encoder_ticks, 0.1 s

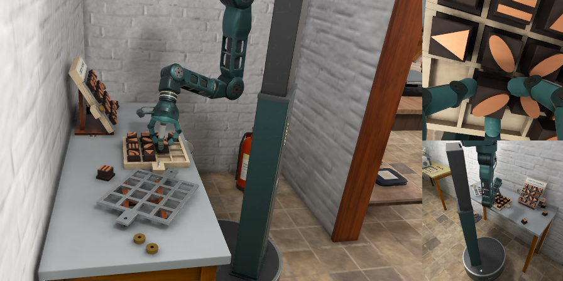R joints -53 -9 121 27 -85 129, 223 253 56, 8 -2 -100, 29 -96 5, 38, tips 0 -27 152, 24 14 151, -24 14 151. Torso joints 733. Base. Camera -288 1398 637, 25 -88 -41, -94 -32 9
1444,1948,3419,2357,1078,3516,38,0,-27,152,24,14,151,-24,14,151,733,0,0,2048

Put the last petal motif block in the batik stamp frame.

1448,1945,3416,2361,1088,3515,22,0,-22,150,13,10,147,-14,12,148,733,0,0,2048
